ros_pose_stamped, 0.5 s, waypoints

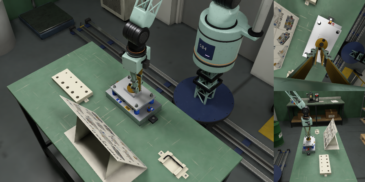R 758 31 153, 0 -1 -100, -96 -27 1, 11. Base. Camera 1390 741 1198, -44 -50 -75, -74 67 -1
pose: {position: {x: 0.7579, y: 0.0311, z: 0.1527}, orientation: {x: 0.798, y: -0.603, z: 0.000, w: 0.004}}
gripper: {position: 0.0114}
base: {forward: 0.0000, left: 0.0000, turn_left: 0.000}

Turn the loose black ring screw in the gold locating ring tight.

pose: {position: {x: 0.7678, y: 0.0302, z: 0.1531}, orientation: {x: 0.490, y: -0.872, z: 0.002, w: -0.002}}
gripper: {position: 0.0000}
base: {forward: 0.0000, left: -0.0004, turn_left: 0.000}
